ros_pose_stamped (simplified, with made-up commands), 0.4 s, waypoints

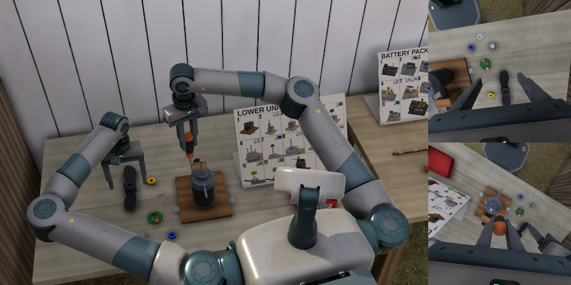R 569 162 1167, 1 0 -100, -25 97 -1, 29. L 590 374 1028, 0 0 -100, 9 100 0, 99. Camera -557 356 2287, 69 -17 -70, -27 -96 -3
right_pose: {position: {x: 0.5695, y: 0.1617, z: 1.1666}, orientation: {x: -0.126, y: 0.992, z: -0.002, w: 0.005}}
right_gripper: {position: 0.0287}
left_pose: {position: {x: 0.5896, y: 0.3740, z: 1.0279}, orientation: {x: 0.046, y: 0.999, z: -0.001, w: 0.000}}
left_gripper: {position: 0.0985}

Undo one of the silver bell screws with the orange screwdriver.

right_pose: {position: {x: 0.5694, y: 0.1617, z: 1.1726}, orientation: {x: 0.120, y: 0.993, z: 0.001, w: 0.000}}
right_gripper: {position: 0.0002}
left_pose: {position: {x: 0.5893, y: 0.3737, z: 1.0276}, orientation: {x: 0.043, y: 0.999, z: -0.001, w: 0.000}}
